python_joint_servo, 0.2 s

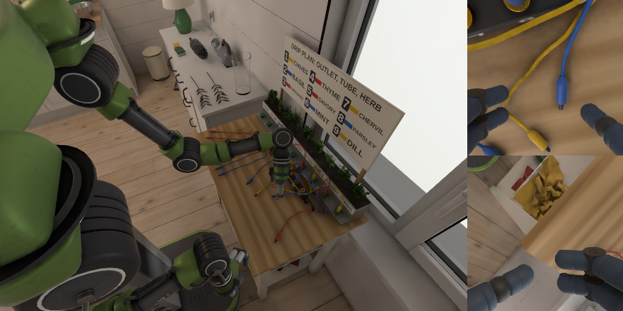R joints -6 -40 143 -18 -103 -45, 271 -211 841, 44 22 -87, 52 73 45, 18, tips 0 -18 129, 12 17 130, -12 17 131. L joints -16 19 81 41 -104 95, 525 21 800, -7 2 -100, -37 -93 0, 67, tips 0 42 143, 12 -42 144, -12 -42 145. Torso joints 600. Base. Camera 243 -390 1608, 18 62 -77, 92 -38 -9
right.servo_j([-0.104, -0.703, 2.488, -0.315, -1.802, -0.786])
right.gripper.move(0.018)
right.move_thumb(0.000, -0.018, 0.129)
right.move_index(0.012, 0.017, 0.130)
right.move_middle(-0.012, 0.017, 0.131)
left.servo_j([-0.280, 0.339, 1.407, 0.716, -1.820, 1.658])
left.gripper.move(0.067)
left.move_thumb(0.000, 0.042, 0.143)
left.move_index(0.012, -0.042, 0.144)
left.move_middle(-0.012, -0.042, 0.145)
torso.move(0.600)
base.move(0.000, 0.000, 0.000)

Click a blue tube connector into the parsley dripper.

right.move_middle(-0.012, 0.016, 0.130)
left.servo_j([-0.274, 0.337, 1.392, 0.714, -1.808, 1.647])
left.gripper.move(0.069)
left.move_thumb(0.000, 0.044, 0.144)
left.move_index(0.012, -0.043, 0.145)
left.move_middle(-0.012, -0.043, 0.145)
